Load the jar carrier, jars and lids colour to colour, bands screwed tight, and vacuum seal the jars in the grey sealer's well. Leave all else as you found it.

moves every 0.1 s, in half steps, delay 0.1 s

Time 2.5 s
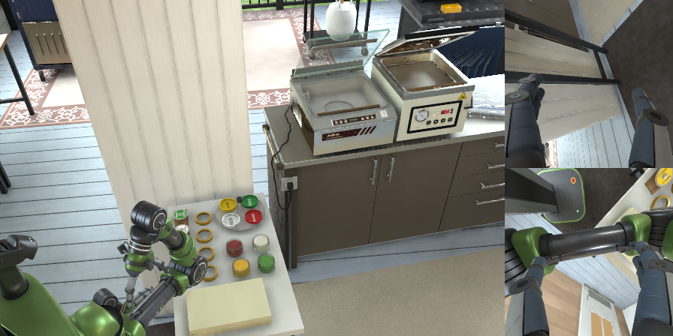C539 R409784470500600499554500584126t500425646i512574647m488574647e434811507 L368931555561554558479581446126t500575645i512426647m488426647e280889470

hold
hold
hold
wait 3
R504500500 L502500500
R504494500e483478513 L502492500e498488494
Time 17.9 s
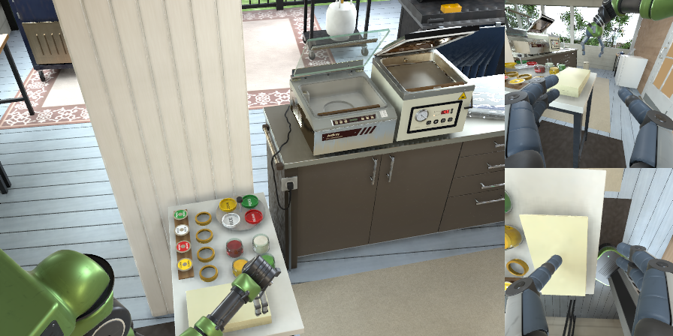C539 R486826487501600501531501405080t500451646i512548647m488548647e433778409 L385827451593500537537500407087t500553645i512448646m488448646e287774396

B497487511
L502500492 B496482513
B494477516
L498502498 B493474519
B493471523
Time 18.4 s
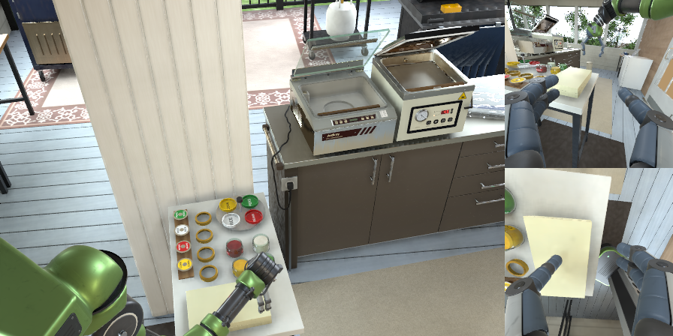C539 R490826488501600501537501407080t500451646i512548647m488548647e441778407 L390828446591500543543500409087t500553645i512448646m488448646e295774386

B494468526
L495504512 B493464528
B492461531
B491457533
B491454536
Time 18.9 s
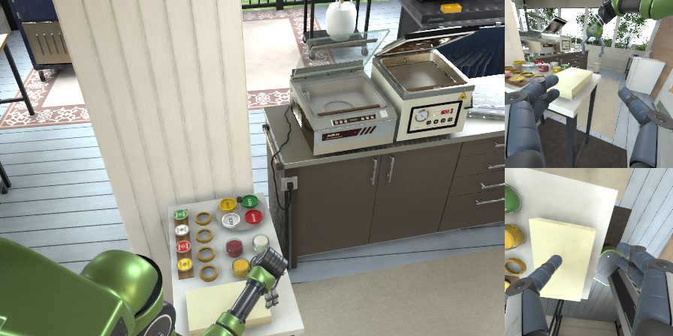C539 R494826492501600501546500411080t500451646i512548647m488548647e452778406 L399828441586500551551500414087t500553645i512448646m488448646e309774372

B490451538
B490449540
B489446541
B489444544
B489441546
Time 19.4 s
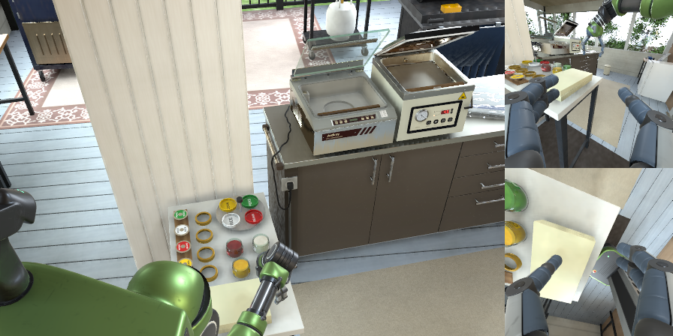C539 R500825495501600501559500419080t500451646i512548647m488548647e473777406 L414827430577499564564500423087t500553645i512448646m488448646e335774351

B489439548
B489437549
B488436550
B487435551
B487434552
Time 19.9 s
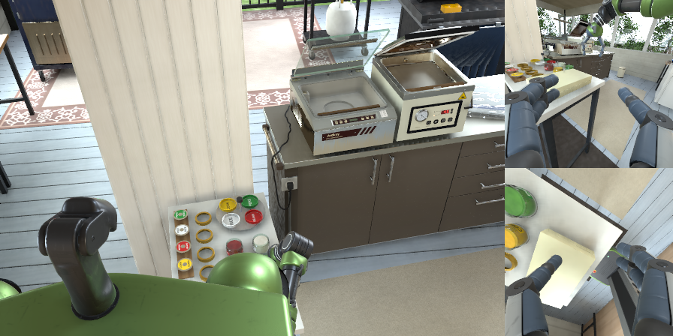C539 R509826504500600501573500431080t500451646i512548647m488548647e498777411 L436828424564500577577500436087t500553645i512448646m488448646e372774332

B488433552
B488433552
B487432553
B487431554
B487432553
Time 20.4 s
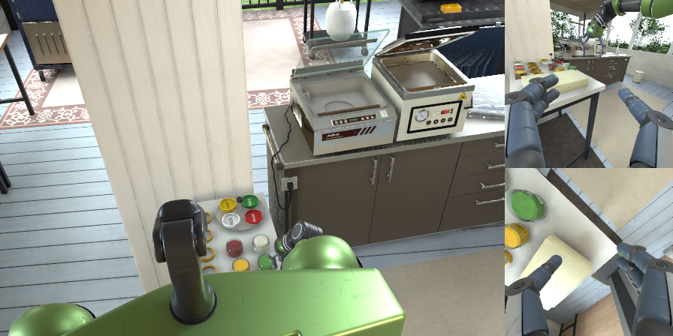C539 R515826513500600501585500447080t500451646i512548647m488548647e523777420 L460828421547500588588500453087t500553645i512448646m488448646e415774317

B488433552
B488433552
B488433552
B488435551
B488437550
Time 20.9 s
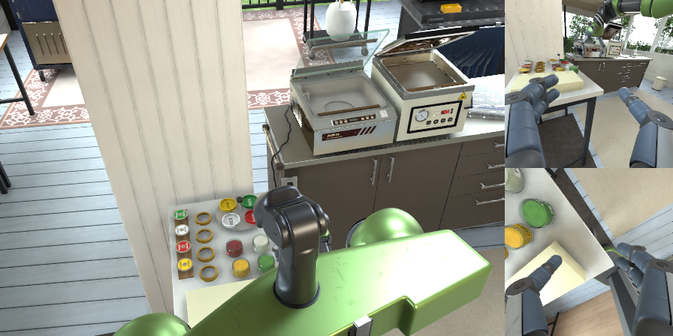C539 R519826524500600501594500466080t500451646i512548647m488548647e546777434 L484828422528500596596500472087t500553645i512448646m488448646e461774312

B488438549
B488439547
B489442545
B489444544
B489446542
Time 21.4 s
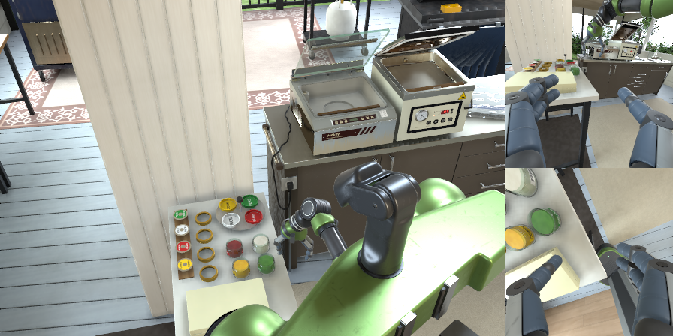C539 R521826534500600501599500483080t500451646i512548647m488548647e563777451 L505828427510500599599500490087t500553645i512448646m488448646e503774315

B490449540
B491452538
B491455535
B490457530
R498504500 B490460529
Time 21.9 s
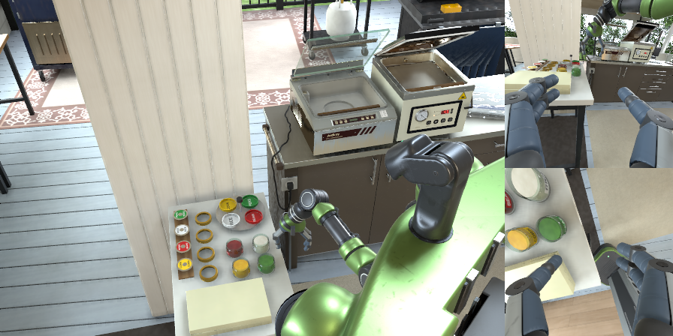C539 R520825541500600501600500498080t500451646i512548647m488548647e575778466 L520828434496500600600500504087t500553645i512448646m488448646e537774323

B492464528
B494468526
B495472523
B495476520
B496480517
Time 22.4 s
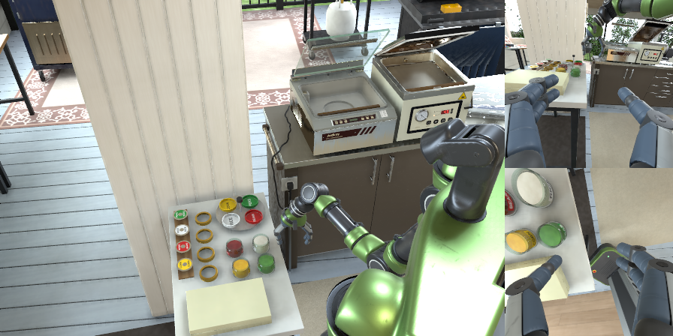C539 R521826549500600501600500508080t500451646i512548647m488548647e583777479 L531828442486500599599500514087t500553645i512448646m488448646e559774332

B497484514
B497488510
B498491507
B499495504
B500497502
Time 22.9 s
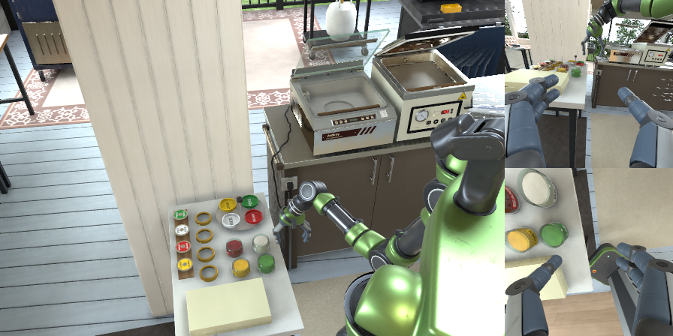C539 R520826550500600501599500512080t500451646i512548647m488548647e585777484 L535828443482500598598500518087t500553645i512448646m488448646e568774336

B500495503
B501490508
B502484513
B503478518
B504472522
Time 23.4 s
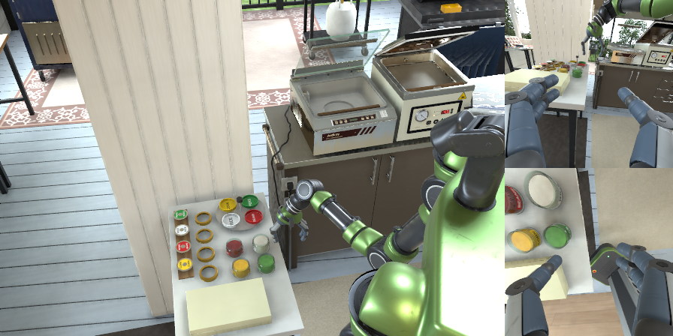C539 R518825551500600501599500515080t500451646i512548647m488548647e585777488 L536828445479500598598500521087t500553645i512448646m488448646e572774339

B505467526
B505462530
B506458534
B509452540
B509449541
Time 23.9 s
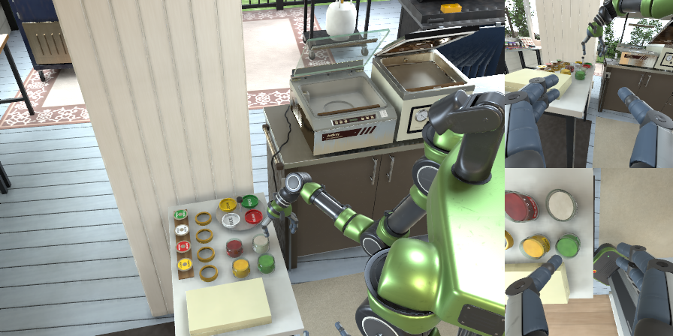C539 R508826560500600502597500526080t500451646i512548647m488548647e585777504 L538828457468500595595499532087t500553645i512448646m488448646e586774354

B509446542
B509443545
B509440548
B510439550
B511438551
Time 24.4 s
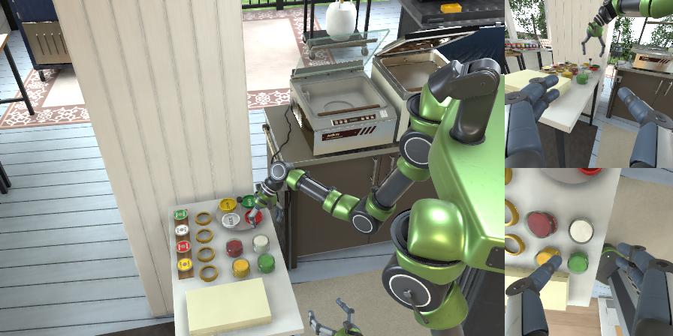C539 R495826574499600501591500542080t500451646i512548647m488548647e581778530 L542828477452500588588500548087t500553645i512448646m488448646e606774381

B510435552
B508433554
L502504508 B509432554
L498506496500500500500 B511432553
B512434552
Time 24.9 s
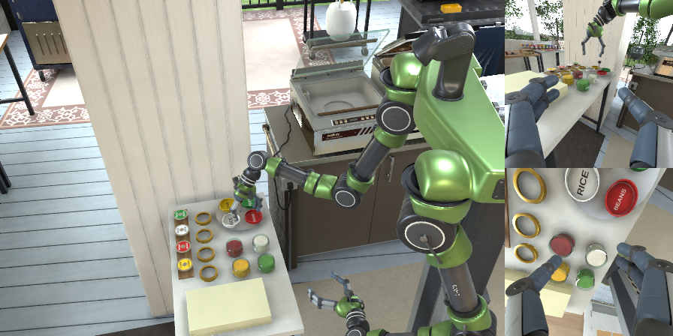C539 R477826588499600500580501560080t500451646i512548647m488548647e570778558 L543828502435500576576500565087t500553645i512448646m488448646e625773418

L495502486 B512437552
B512439550
B511441548
L502502502 B510443546
B509445544
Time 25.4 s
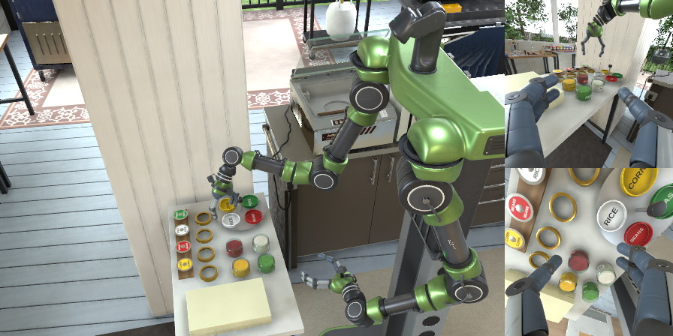C539 R455826592499600501567500574080t500451646i512548647m488548647e553778583 L536828521422500562562500578087t500553645i512448646m488448646e634773459

B508448541
B507452538
B506457535
B506462532
B505467527
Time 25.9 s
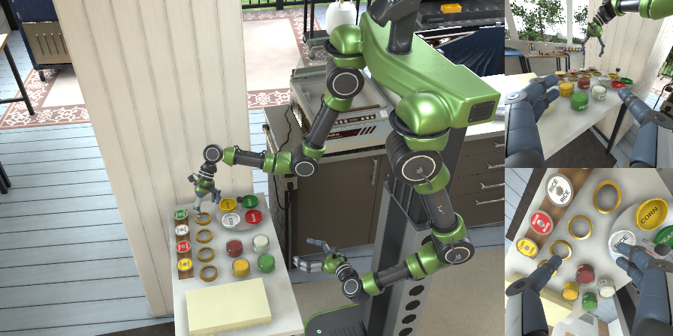C539 R439826595499600500555500583080t500451646i512548647m488548647e536778601 L530828537414500550550500586087t500553645i512448646m488448646e636773491

B504471523
B503476519
B502482514
B501488509
B501494505
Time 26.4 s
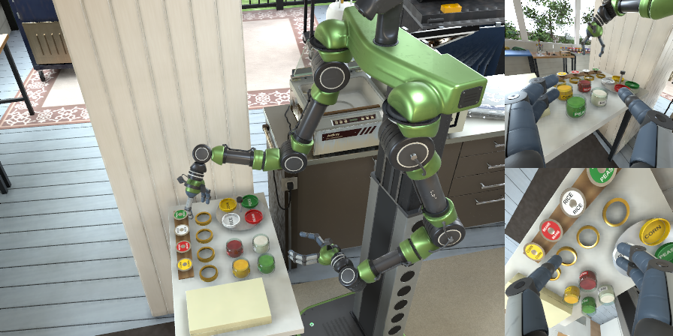C539 R430826596499600500549500587080t500451646i512548647m488548647e526778609 L526828544410500544544500590087t500553645i512448646m488448646e635773507

hold
hold
L502502498
hold
hold
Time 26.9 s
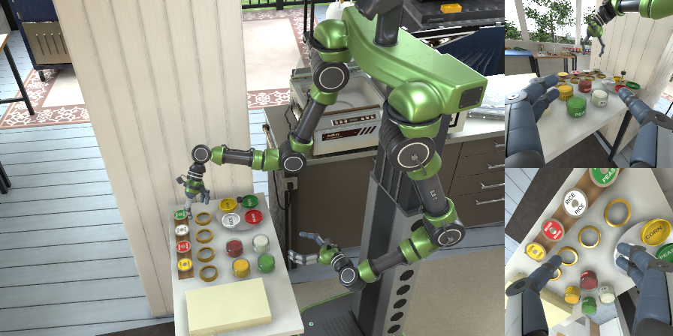C539 R430826595499600500549500587080t500451646i512548647m488548647e525778610 L526828544410500543543500590087t500553645i512448646m488448646e634773509

hold
hold
hold
hold
hold
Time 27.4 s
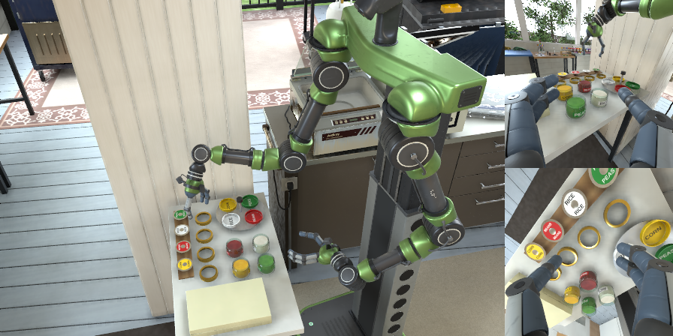C539 R430826595499600500549500587080t500451646i512548647m488548647e525778610 L525828544410500543543500590087t500553645i512448646m488448646e634773509

R493510510500512500500 L502512502
R482520527500526500500 L500522504
R461536550500550500500 L498540508
R444550569500568500500 L499556512
R435560584500582500500 L497568514
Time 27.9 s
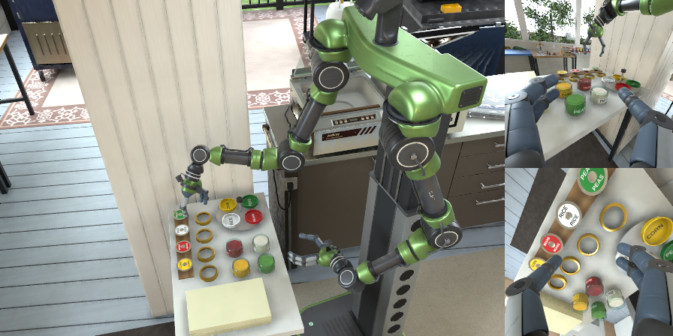C539 R425830601500600500565500576080t500451646i512548647m488548647e524778611 L525832545410500543543500590087t500553645i512448646m488448646e632774508

R431564588500586500500 L497574514
R431564588502588500500 L497574514
R433560584502584500500 L497574514
R448548567502566500500 L497572514500498500500
R465532546502546502500 L499568514
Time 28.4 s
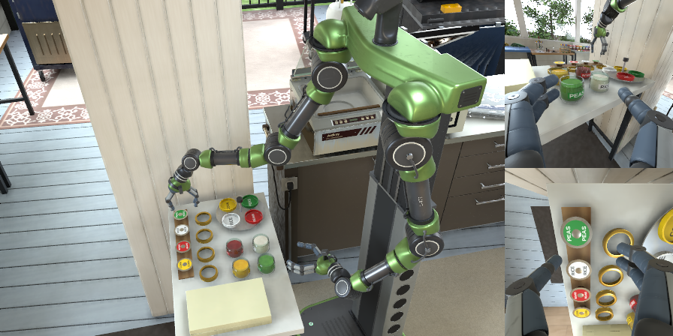C539 R410844620502600500598498521080t500451646i512548647m488548647e512772614 L524848548410500543543500590087t500553645i512448646m488448646e619779504

R481518525502526502500 L501556512
R493510512500514502500 L500540508
L502522504
hold
hold
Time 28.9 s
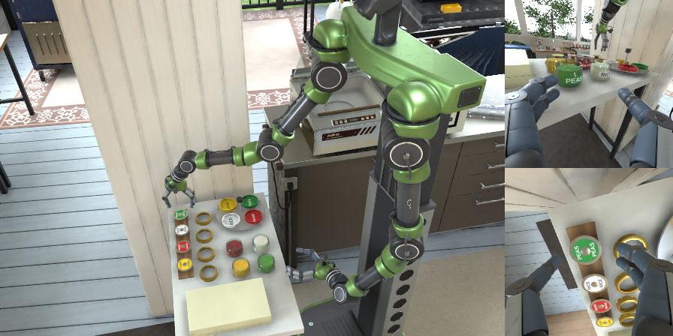C539 R406848625502600500600498504080t500451646i512548647m488548647e506769616 L523857551409500542542500591087t500553645i512448646m488448646e606782503

R502500500
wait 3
R502498500
R506496498 L506504496
R508496498 L508504496
hold
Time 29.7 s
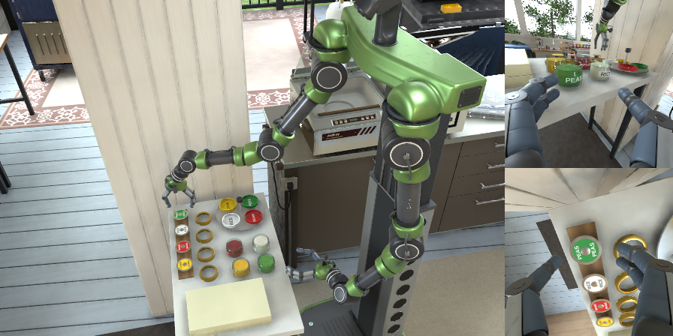C539 R406847625502600500600498504080t500451646i512548647m488548647e506769616 L524857550409500542542500591087t500553645i512448646m488448646e606782503

hold
hold
hold
R498512494i500499500m500499500
R495524488502500500500t500508500i500493500m500493500
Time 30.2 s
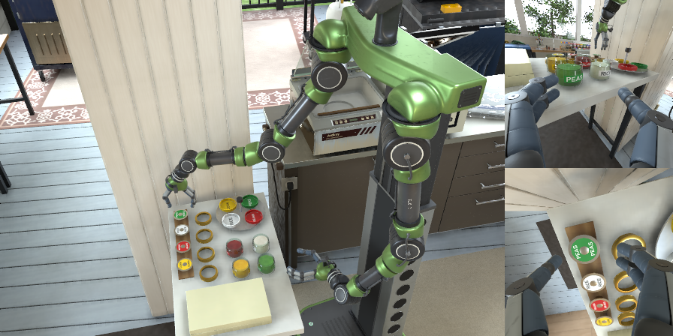C539 R407847624502600500600498504080t500451646i512548647m488548647e507769616 L524858550409500542542500591087t500553645i512448646m488448646e607782504

R493544482t500502500i500497500m500497500
R493556482t500507499i500494500m500494500
R495554486t500499500i500501500m500501500
R498540494i500501500m500501500
R500522498t500498500i500501500m500501500
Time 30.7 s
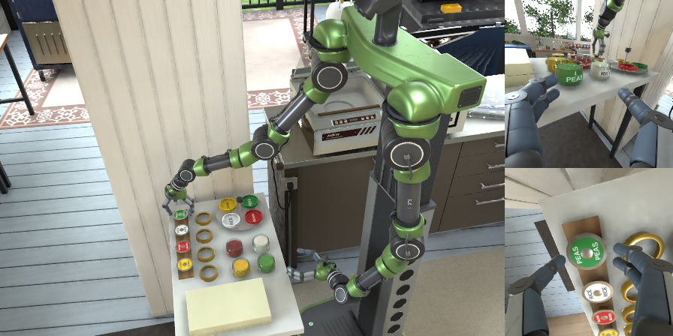C539 R405857621502600501600498504071t500456646i512544647m488544647e501765615 L524858550409500542542500591087t500553645i512448646m488448646e606782504

hold
R502502500
hold
hold
Rt500504500i500496500m500496500
Rt500505500i500495500m500495500
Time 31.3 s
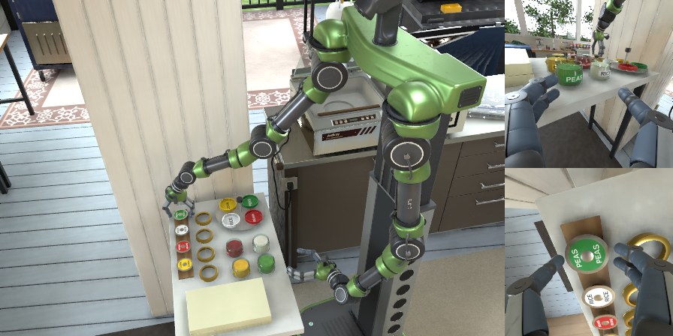C539 R405859621502600501600498504073t500454646i512544647m488544647e498764615 L524858550409500542542500591087t500553645i512448646m488448646e607782504

Rt500505500i500495500m500495500
Rt500501500i500499500m500499500
Rt500502500i500499500m500499500
Rt500503500i500497500m500497500
Rt500502500i500499500m500499500
Ri500498500m500498500
R502498500t500502500i500498500
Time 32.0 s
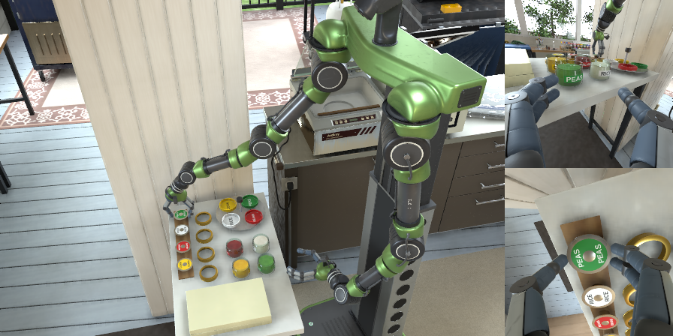C539 R405859621502600501600498504062t500460646i512539647m488539647e499764615 L524858550409500542542500591087t500553645i512448646m488448646e607782504

R506486496500498500500
R513474489500496500500m500499500
R540470468500488500500
R571474446500480500500m500499500
R596480428500472500500
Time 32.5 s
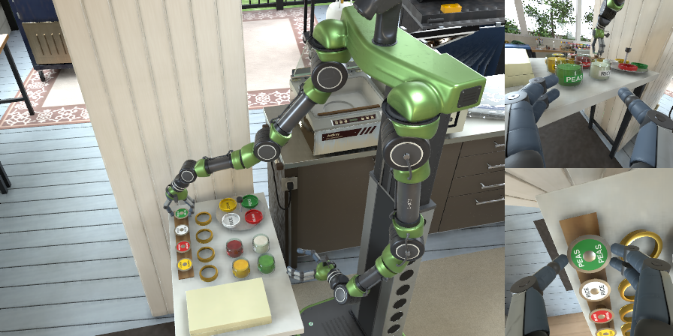C539 R407855619502600501600498507061t500461646i512539647m488538647e504768614 L524858550409500542542500591087t500553645i512448646m488448646e607782504

R603482420500470500500
R605482418500470500500
R603484418500470498500
R603484418498468498500
R603484420498468498500
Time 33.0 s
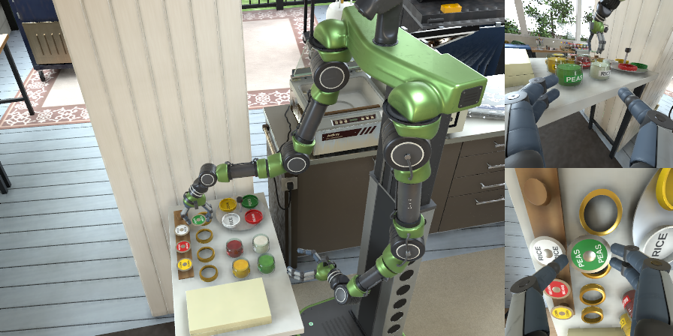C539 R429851602501600501596498529061t500461646i512539647m488538647e530780609 L524858550409500542542500591087t500553645i512448646m488448646e606782504

R605484420498468500500
R605484420500470500500
R603484420500470498500
R603484420498470498500
R603484420498470498500
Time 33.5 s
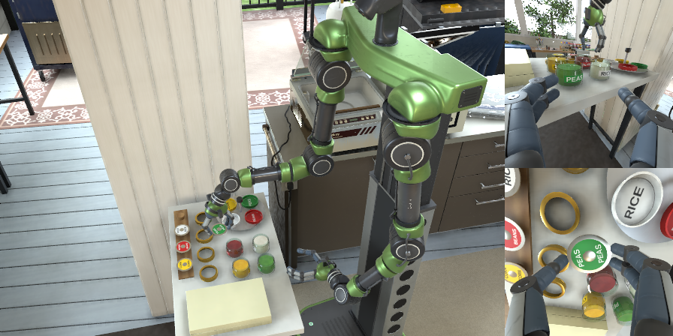C539 R452847584501600502586498551061t500461646i512539647m488538647e551783609 L524858550409500542542500591087t500553645i512448646m488448646e606782504

R603484420498470498500
R603484420498470498500
R603484420498470500500
R603484420498470500500
R601484420498470500500
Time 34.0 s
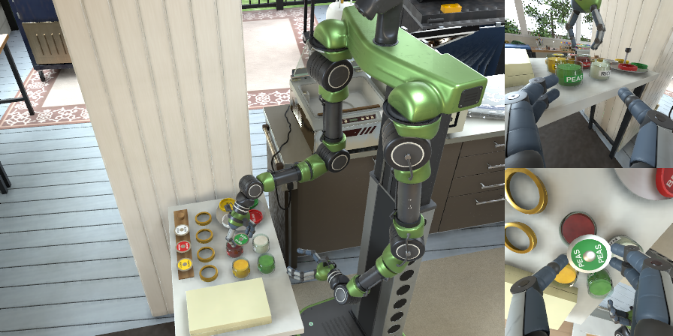C539 R475843566501600502572498570061t500461646i512539647m488538647e565783615 L524858550409500542542500591087t500553645i512448646m488448646e606782504

R599484420498470498500
R594488426500472498500
R567502446500486498500
R540516470498500498500
R517520487498506498500
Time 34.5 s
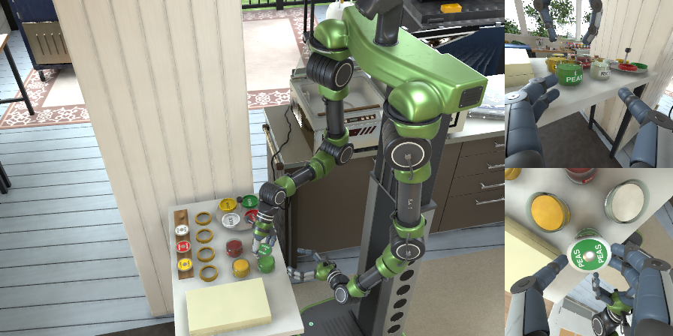C539 R496839550501600502556498583061t500461646i512539647m488538647e568782622 L524858550409500542542500591087t500553645i512448646m488448646e606782504

R508516496498506500500
R502508498
hold
hold
hold
hold
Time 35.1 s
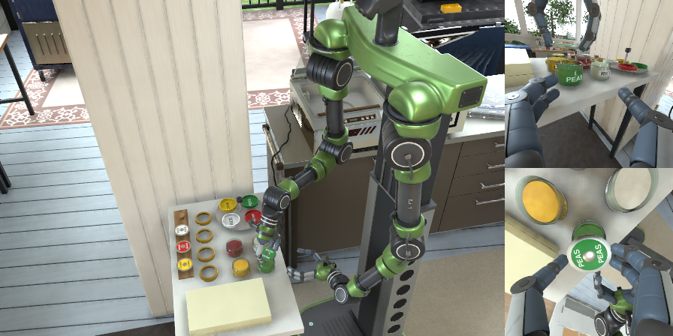C539 R498842548501600501559498581061t500461646i512539647m488538647e568782623 L524858550409500542542500591087t500553645i512448646m488448646e606782504

hold
R500504502
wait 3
R498510504
R496520506
R492534508
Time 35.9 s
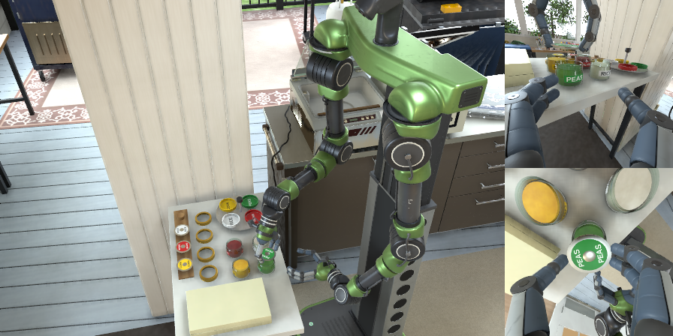C539 R498843548501600501558499581061t500461646i512539647m488538647e568782623 L524858550409500542542500591087t500553645i512448646m488448646e606782504

R492544508
R494542506
R498532504
R500518502
hold
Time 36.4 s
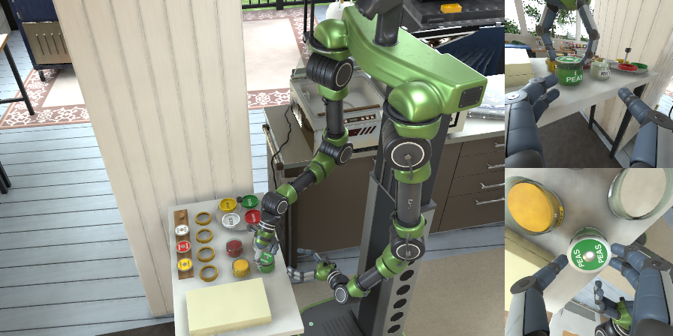C539 R497850550501600501559498581061t500461646i512539647m488538647e568782622 L524858550409500542542500591087t500553645i512448646m488448646e606782504

hold
Ri500498500
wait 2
Rt500501500i500499500
Rt500499500i500501500m500501500
Rt500498500i500503500m500503500
R502500500t500496500i500504500m500504500
R502486500t500495500i500505500m500505500
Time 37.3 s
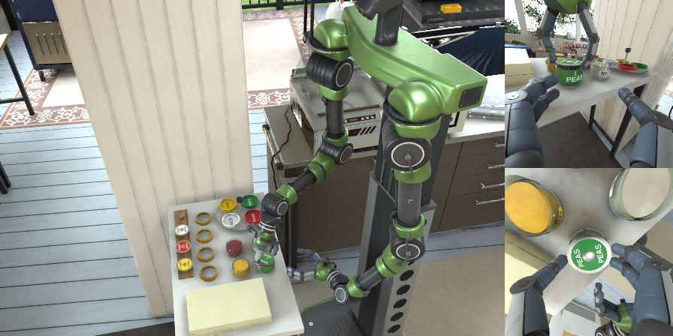C539 R497851550501600501559498581063t500460646i512540647m488539647e568782622 L524858550409500542542500591087t500553645i512448646m488448646e606782504

R494472500t500492500i500507500m500508500
R466462498500496500500
R434464494500494500500
R403480490500490500500
R385498489500488500500
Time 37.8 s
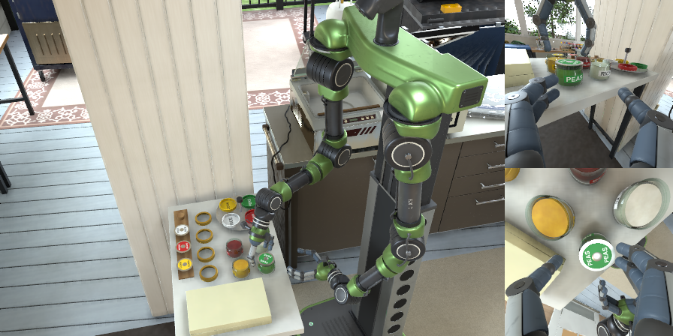C539 R489845549501600501557499582079t500452646i512548647m488547647e566782619 L525858550409500542542500591087t500553645i512448646m488448646e606782504

R375510489500486500500
R371514490500486502500
R373514489500488502500
R375514489500488502500
R379512489498488502500
